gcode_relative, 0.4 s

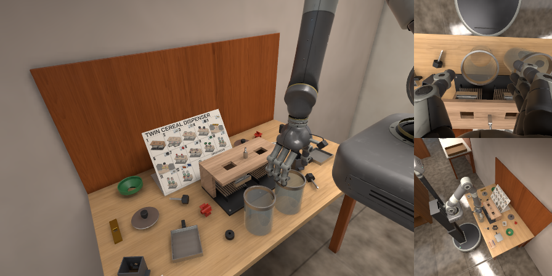R 373 -32 191, -1 1 -100, 1 100 1, 124, tips 0 -74 176, 30 73 178, 0 73 178, -30 73 178. Base. Camera -7 524 678, 76 -44 -48, -53 -84 -8

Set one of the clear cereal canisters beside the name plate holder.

G91 G1 X-1.3 Y-3.6 Z-9.8 A0.0 B0.0 C0.0 S124.8
